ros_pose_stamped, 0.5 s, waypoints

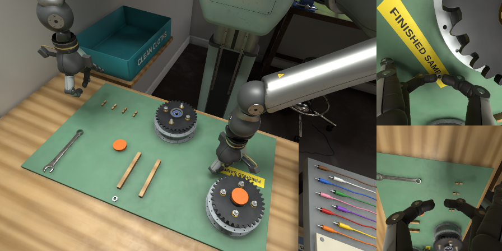R 466 -390 144, 0 1 -100, -98 -20 0, 16, tips 0 -18 128, 23 102 129, 0 16 131, -23 100 131. L 482 116 17, -1 1 -100, 81 -59 -1, 7, tips 0 14 128, 23 -93 137, 0 -11 130, -23 -94 137. Base. Camera 869 65 626, -64 -15 -76, -34 94 10
right_pose: {position: {x: 0.4664, y: -0.3900, z: 0.1436}, orientation: {x: -0.776, y: 0.631, z: 0.002, w: 0.002}}
right_gripper: {position: 0.0161}
right_thumb: {thumb_x: 0.0000, thumb_y: -0.0177, thumb_z: 0.1285}
right_index: {index_x: 0.0230, index_y: 0.1025, index_z: 0.1289}
right_middle: {middle_x: 0.0000, middle_y: 0.0161, middle_z: 0.1305}
right_ring: {ring_x: -0.0230, ring_y: 0.1004, ring_z: 0.1312}
left_pose: {position: {x: 0.4820, y: 0.1159, z: 0.0169}, orientation: {x: -0.892, y: -0.452, z: 0.002, w: 0.007}}
left_gripper: {position: 0.0073}
left_thumb: {thumb_x: 0.0000, thumb_y: 0.0139, thumb_z: 0.1284}
left_index: {index_x: 0.0230, index_y: -0.0929, index_z: 0.1373}
left_middle: {middle_x: 0.0000, middle_y: -0.0111, middle_z: 0.1300}
left_ring: {ring_x: -0.0230, ring_y: -0.0935, ring_z: 0.1368}
base: {forward: 0.0000, left: 0.0000, turn_left: 0.000}

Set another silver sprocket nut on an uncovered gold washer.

right_pose: {position: {x: 0.4667, y: -0.3905, z: 0.1439}, orientation: {x: -0.779, y: 0.627, z: 0.003, w: -0.003}}
right_thumb: {thumb_x: 0.0000, thumb_y: -0.0179, thumb_z: 0.1285}
right_index: {index_x: 0.0230, index_y: 0.1033, index_z: 0.1286}
right_middle: {middle_x: 0.0000, middle_y: 0.0152, middle_z: 0.1304}
right_ring: {ring_x: -0.0230, ring_y: 0.1030, ring_z: 0.1285}
left_pose: {position: {x: 0.4700, y: 0.0989, z: 0.0740}, orientation: {x: -0.892, y: -0.452, z: 0.000, w: 0.002}}
left_gripper: {position: 0.0000}
left_thumb: {thumb_x: 0.0000, thumb_y: 0.0110, thumb_z: 0.1271}
left_index: {index_x: 0.0230, index_y: -0.0917, index_z: 0.1381}
left_middle: {middle_x: 0.0000, middle_y: -0.0073, middle_z: 0.1283}
left_ring: {ring_x: -0.0230, ring_y: -0.0904, ring_z: 0.1389}
base: {forward: -0.0008, left: -0.0003, turn_left: 0.000}
